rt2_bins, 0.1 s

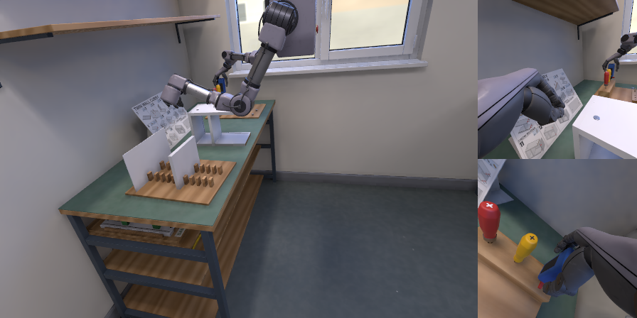R 599 -586 989, 0 0 -100, 100 9 0, 65, tips 15 7 124, 24 87 126, 5 87 126, -14 87 122, -36 86 109. L 584 98 1057, -3 -66 -75, -76 50 -42, 0, tips 14 -38 123, 20 -48 125, 5 -50 124, -11 -51 122, -37 -88 109. Base. Camera -107 1310 1417, 28 -84 -47, -96 -26 -11

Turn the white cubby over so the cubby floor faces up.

0 128 128 130 128 128 128 82 128 128 128 128 128 128 128 128 128 128 128 128 128 128 128 128 128 128 128 128 128 255 128 128 128 128 128 128 128 128 128 128 128 128 128 128 128 128 128 128
